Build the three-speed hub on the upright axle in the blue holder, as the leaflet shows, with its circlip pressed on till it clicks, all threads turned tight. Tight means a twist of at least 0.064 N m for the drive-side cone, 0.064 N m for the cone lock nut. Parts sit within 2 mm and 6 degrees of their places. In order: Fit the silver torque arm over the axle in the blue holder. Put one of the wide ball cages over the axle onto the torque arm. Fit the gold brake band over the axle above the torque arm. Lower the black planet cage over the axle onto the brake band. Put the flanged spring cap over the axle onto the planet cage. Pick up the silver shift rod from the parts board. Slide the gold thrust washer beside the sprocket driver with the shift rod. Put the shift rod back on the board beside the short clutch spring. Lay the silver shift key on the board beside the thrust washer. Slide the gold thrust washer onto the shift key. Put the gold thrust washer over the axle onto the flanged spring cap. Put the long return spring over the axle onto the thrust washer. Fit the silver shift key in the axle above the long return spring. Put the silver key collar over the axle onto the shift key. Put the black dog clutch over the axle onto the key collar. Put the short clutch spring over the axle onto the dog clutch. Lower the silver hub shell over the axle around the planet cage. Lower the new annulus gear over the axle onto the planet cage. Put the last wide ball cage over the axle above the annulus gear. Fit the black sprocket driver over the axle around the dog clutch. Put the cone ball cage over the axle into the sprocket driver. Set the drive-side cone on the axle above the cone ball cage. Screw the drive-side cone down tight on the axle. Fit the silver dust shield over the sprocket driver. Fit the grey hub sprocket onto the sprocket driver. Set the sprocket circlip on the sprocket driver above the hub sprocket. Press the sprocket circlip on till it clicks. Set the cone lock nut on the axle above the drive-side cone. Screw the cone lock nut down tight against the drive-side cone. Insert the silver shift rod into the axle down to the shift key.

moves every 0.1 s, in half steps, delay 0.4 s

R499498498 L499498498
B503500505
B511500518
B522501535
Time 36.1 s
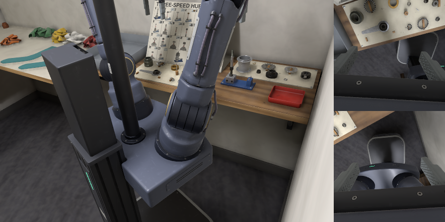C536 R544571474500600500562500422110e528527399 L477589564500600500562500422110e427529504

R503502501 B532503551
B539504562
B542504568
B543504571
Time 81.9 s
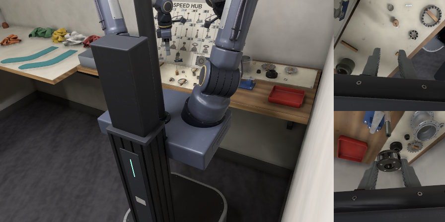C536 R568614528550587500500500600040e555530459 L488635561500600500504500400031e432533527

hold
hold
hold
hold
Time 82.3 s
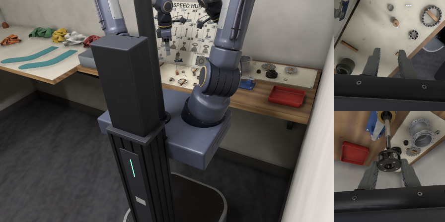C536 R564615528550587500500500600040e554530461 L488635561500600500503500400031e432533527

R501500497
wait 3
R499502498500496500500
R499510498500492500500
R498526496502490499500
R498540496502490499500
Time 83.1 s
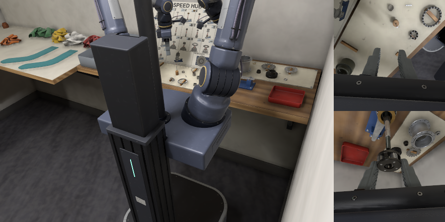C536 R564616528550587500500500600040e554530461 L488635561500600500504500400031e432533527

R499552498
R502558499
R499562498
R498562496
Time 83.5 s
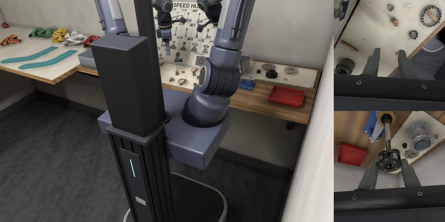C536 R564619528550586503494500600040e554530461 L488635561500600500504500400031e432533527

R498560496
R499552498
R499542498
R499534498
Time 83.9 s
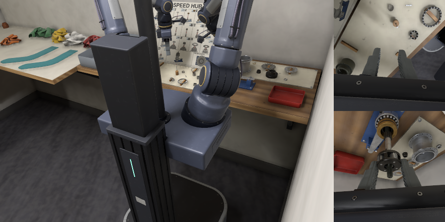C536 R564633528550586504493500600040e554532469 L488635561500600500504500400031e432533527

R501528497
R499520498
R499512498
R499508498
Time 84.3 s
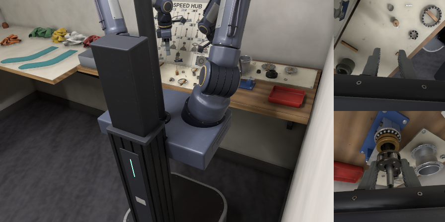C536 R564642528550586504493500600040e553534474 L488635561500600500503500400031e432533527

hold
hold
R501500497500500500511
hold
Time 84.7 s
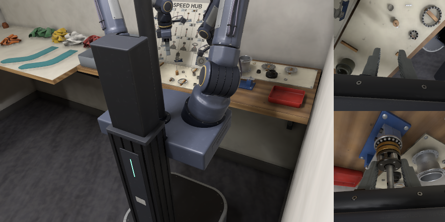C536 R564646528550586504493500600040e553536478 L488635561500600500504500400031e432533527

hold
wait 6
R499500498
hold
hold
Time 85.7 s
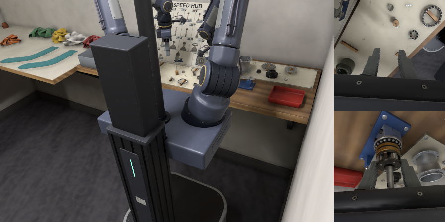C536 R564647528550587504493500600044e553536478 L488635561500600500504500400031e432533527

R499496498
R499488498
R499478498
R499460498 L504502494500506500500
R501440497 L507506487500514500500
R501418497 L516510478500526500500
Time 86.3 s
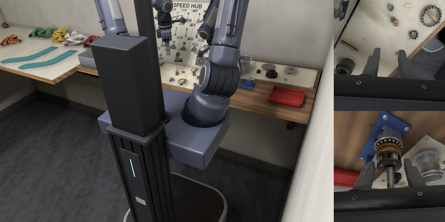C536 R564647528550586504493500600051e553536478 L488635561500600500503500400031e432533527

R501406497 L524514472500536500500
R503400496500502500500 L535522462500550500500
R508406494499504503464 L540528455500560500500
R521424489498512505500 L543530449502568499500
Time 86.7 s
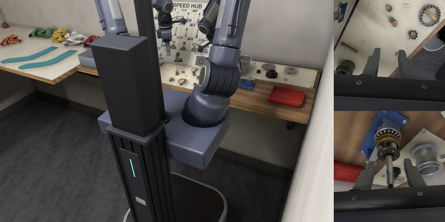C536 R564639528550586504493500600051e554534473 L489635560500600500499500400031e433533527

R538448483500522509500 L544530446502570499500e532516537
R556482474500534513500 L545530448500570500500e538520539
R570506469502542517500 L545532448500568500500
R581526465504548521500 L545532448500568500500
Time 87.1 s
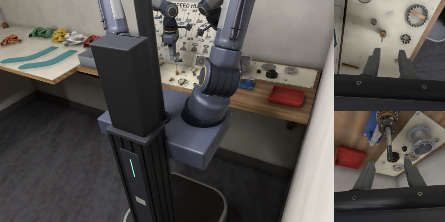C536 R564620528549587504494499600051e555530460 L495640553500600500467500406031e436534531

R587534464507552523500 L544530446500570500500
R589538464509552522500 L543530449500568500500
R589540464511552521500 L541528452500564500500
R590540465513554520500 L536526457499556498500
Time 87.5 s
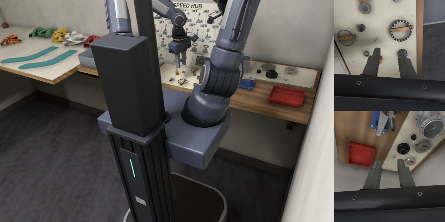C536 R575614523541591494515500599021e558530455 L505646543500600500426500433031e444538538

R591540467514554520500 L529520465499544498500
R587538469515554517500 L519514475499532498500
R584534471516550514500 L511508486502520499500
R575530475516544510500 L505504493
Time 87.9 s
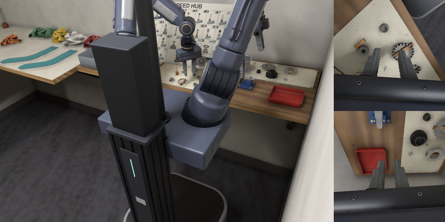C536 R595623515519597488554500584015e566532455 L515653532499600500402500480031e458544545

R560524481514536506500 L501500497500502500500
R540516486509526504500
R523508493506514504500
R512504496
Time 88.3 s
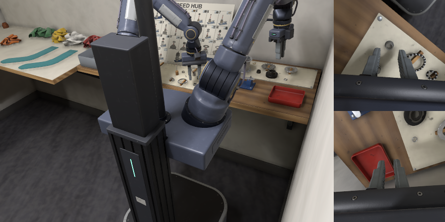C536 R613631510504600494581500559015e573536455 L519656527500600500400500501031e463546546

R504500498502502499500
hold
hold
hold
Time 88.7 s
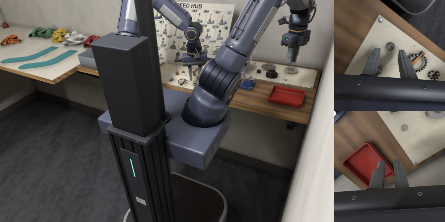C536 R621634507500600499589500545015e576538455 L519656527500600500400500501031e463546546

hold
R496498500
R494498501
hold
hold
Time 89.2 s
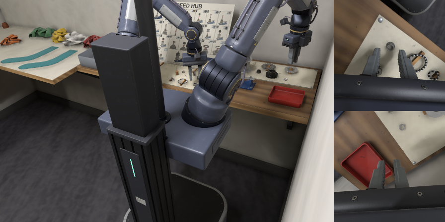C536 R622635507500600500590500545015e576538455 L519656527500600500400500501031e463546546

hold
L499504498
L496512497
L496522497
L496528497
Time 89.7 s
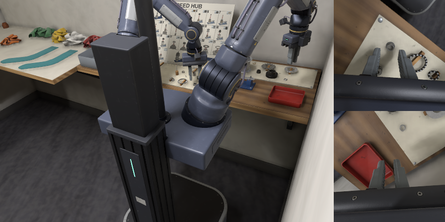C536 R621635507500600500589500545015e576538455 L519656527500600500400500501031e463546546

L498526496
L496520497
L497512499
L497506499
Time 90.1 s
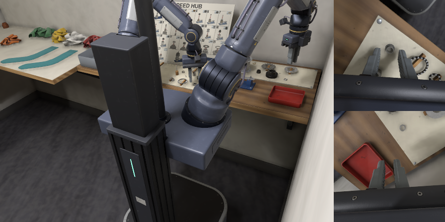C536 R621635507500600500589500545015e576538455 L519660527500600500400500501031e465548547

hold
hold
L497500499500500500469
hold
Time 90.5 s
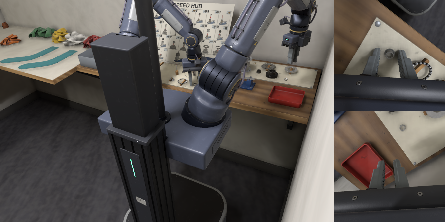C536 R621635507500600500589500545015e576538455 L518663527500600500400500501031e467549548

hold
hold
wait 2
L500498500
L500494500
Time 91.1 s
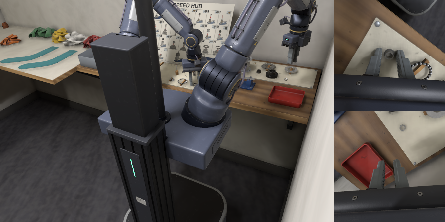C536 R621635507500600500589500545015e576538455 L518664527500600500400500501018e468549548

L499486498
L502472499
L508458498500498500500
L522442500500494500500
L536428500500490500500
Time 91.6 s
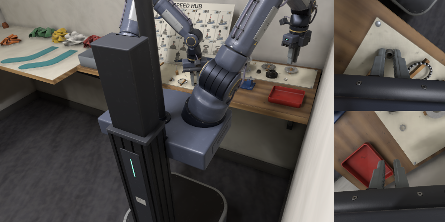C536 R621635507500600500589500545015e576538455 L519663527500600500400500501014e467549548

L551420499500486500500
L562418498500482500500
L569418499500480500500
L572418499500480500500
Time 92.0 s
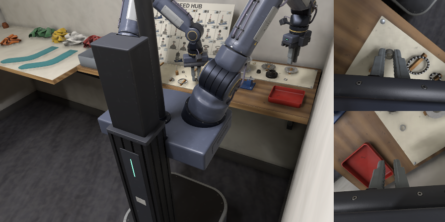C536 R621635507500600500589500545015e576538455 L521656527500600500400500499014e464546546

L570422500500480500500
L572424499502480499500
L574430500502478499500
L574444500500478500500
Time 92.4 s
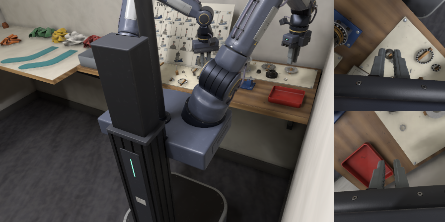C536 R621635507500600500589500545015e576538455 L533639527500600500401500487014e465543542

L568458501499480498500
L558470500499484498500
L538484499502488499500
L526492498502492499500
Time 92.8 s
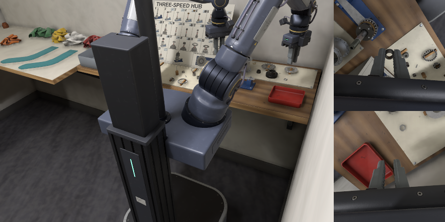C536 R621635507500600500589500545015e576538455 L548624527500600500404500473014e474544538

L511498499
L503498501
hold
hold
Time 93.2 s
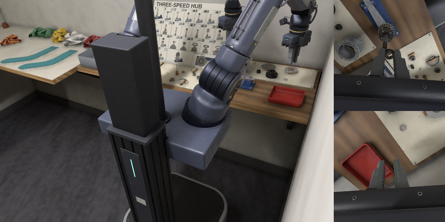C536 R621635507500600500589500545015e576538455 L561617527500600500408500461014e484547535

hold
hold
hold
L496498500
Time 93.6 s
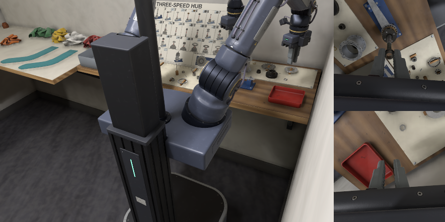C536 R621635507500600500589500545015e576538455 L562617527500600500408500461014e485547535

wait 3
L497502499
L496506500
L496514502
L497518504
L496526502
L496530502e505514515
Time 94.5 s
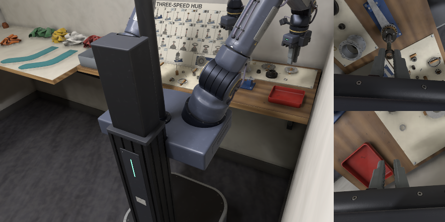C536 R621635507500600500589500545015e576538455 L562618528500600500408500461014e485547535

L497540499e508516516
L497546499e511518512
R497498499 L497552499e511516508
L497556499
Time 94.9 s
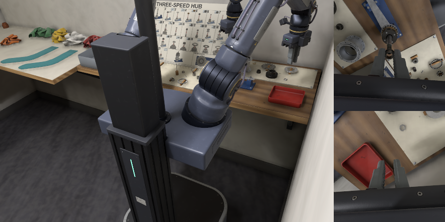C536 R621635507500600500589500545015e576538455 L562622528500600500408500461014e485548536

L497552499
L497548499
L497538499
L497528499
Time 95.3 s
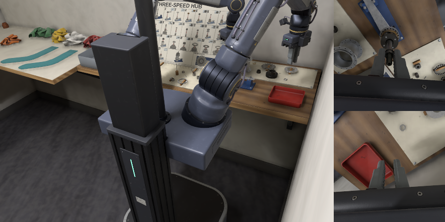C536 R621635507500600500590500545015e576538455 L562632528500600500408500461014e487551538

L497516499
L497508499
hold
hold
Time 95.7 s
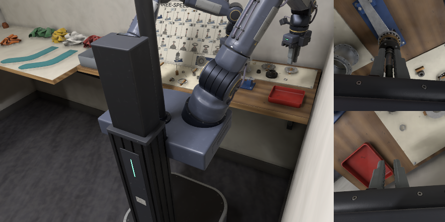C536 R621635507500600500589500545015e576538455 L562642528500600500408500461014e490555540

hold
L497498499500500500510
hold
hold
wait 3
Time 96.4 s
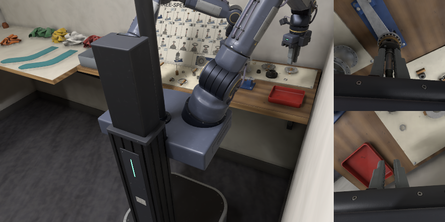C536 R621635507500600500589500545015e576538455 L562643528500600500408500461014e490555540

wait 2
R497492499 L497494499
R497484499 L497484499
R494470501 L497466499
R490456503 L497446499
R479446506500498500500 L496428500
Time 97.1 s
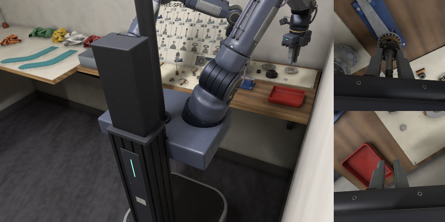C536 R621635507500600500589500545015e576538455 L562643528500600500408500461024e490555540

R462442513501496502500 L492412502500496500500
R441452521501492502500 L479412504500490500526
R422468531503490501500 L464422509500480500500
R407484538503488501500 L444446517500466500500
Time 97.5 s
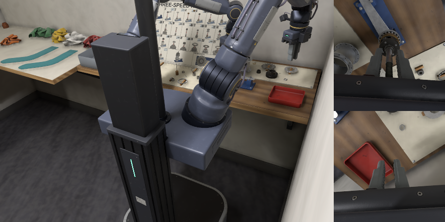C536 R621630508500600500590500545015e574537454 L562637528500600500408500461024e488553539

R399492540503486501500 L423470526500454500500
R394496543501486502500 L405488528500444500500
R393498541501486502500 L395500531498438501500
R389498543503486501500 L388506535498432501500
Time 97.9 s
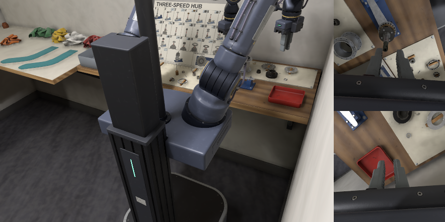C536 R610620512499600501587500549015e570534450 L558620529500600500411500454024e481546537

R391498542503486501500 L388510535500432500500
R392498544504486503500e479496529 L386510536500432500500
R392500544502486504500 L388510535500432500500
R396502542501486502500 L389508534500434500500
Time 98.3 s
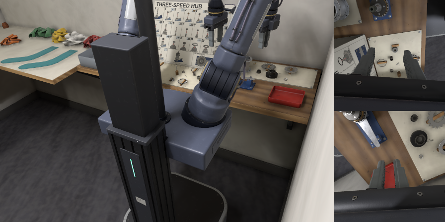C536 R589619521499600502582500557015e566532450 L541617535500600500434500425050e465538535

R393506541501486502500 L387508533500432500500
R393512541504486503500 L386508536498432501500
R396518542504486503500 L388510535499432503500
R399524540504486503500 L391510533501434502500
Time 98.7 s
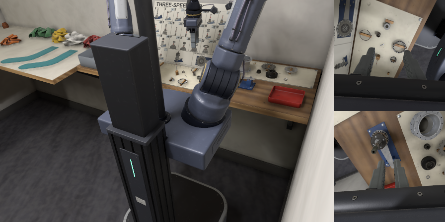C536 R568619529497600504576500565015e562531455 L518619542501600500476500403050e446533529

R399528540502486504500 L393508532501434502500
R397532539502486504500 L391508533500434500500
R401532539503488501500 L396508533500436500500
R400532537503488501500 L403508529501440502500
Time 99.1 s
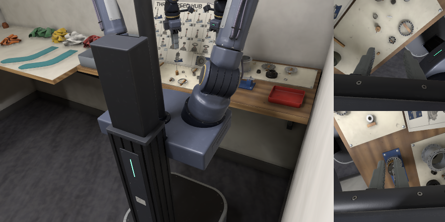C536 R546622538496600504569500572015e558532464 L495621550500600500525500403050e431530519

R398532538502486504500 L418506524501450502500
R405534537502486504500 L439504517501464502500
R414538535502488504500 L461502511500476500500
R430538526504492503500 L478500505500486500500
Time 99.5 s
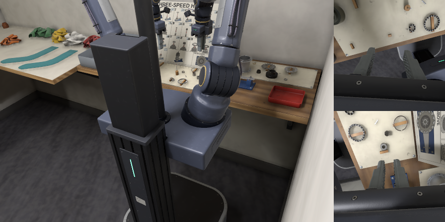C536 R526628547494600505562500578015e551535477 L473623557501600500566499425050e422529509

R445538519503494501500
R465532511503496501500
R483524506501496502500
R496516500
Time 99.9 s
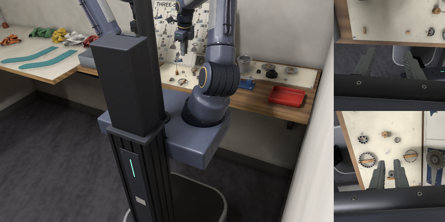C536 R506636555492600505555500584015e542541490 L460625561501600500584499446050e420529504

R499506498
hold
hold
hold
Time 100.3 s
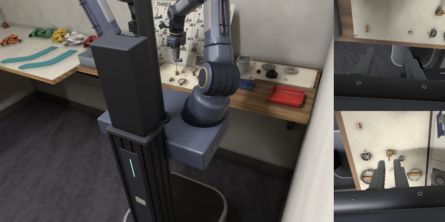C536 R498643558491599505552500586015e537545496 L458625561501600500586499449050e419529504

hold
hold
R504500495 L504498495
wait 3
R499506498
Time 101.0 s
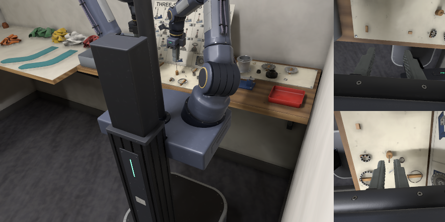C536 R498644558491599505551500586015e537546496 L459625561501600500586500449050e419529504

R499514498
R498528496
R498536496
R499536498
R502528499
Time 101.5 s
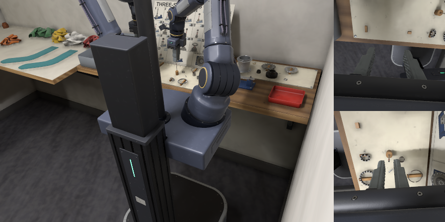C536 R498644558491599505551500586015e537546497 L459625561500600500586500449050e419529504

R501516497
R501510497
hold
hold
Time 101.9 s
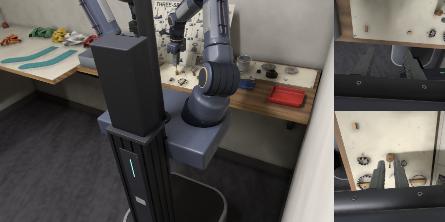C536 R497651558491599505551500586015e536548499 L459625561500600500586500449050e419529504

hold
R501498497500500500485
hold
hold
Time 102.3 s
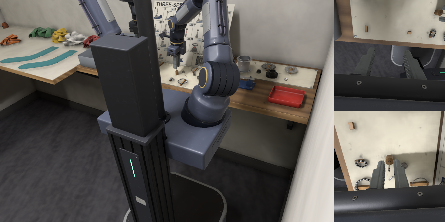C536 R497654558491599505551500586015e536549501 L459625561500600500586500449050e419529504

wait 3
R501494497
R501488497
R499480498
R499472498
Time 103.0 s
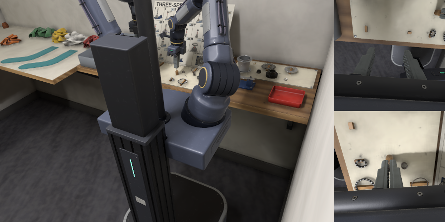C536 R498654558491599505551500586002e536549501 L459625561500600500586500449050e419529504

R501470497
R501474497
R503478496
R504480498500502500500
